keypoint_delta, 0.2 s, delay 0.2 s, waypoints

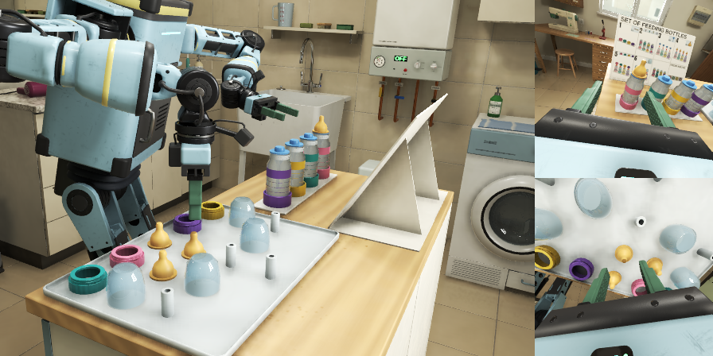R -115 316 800, -1 100 -1, 15 -1 -99, 53. L 72 255 1417, 84 18 -51, -52 1 -85, 74. Base. Camera 416, 1 31 95, 100 -5 0

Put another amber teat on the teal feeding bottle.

R499513499500501500500500500 L500500500501499500501501500 B500500500
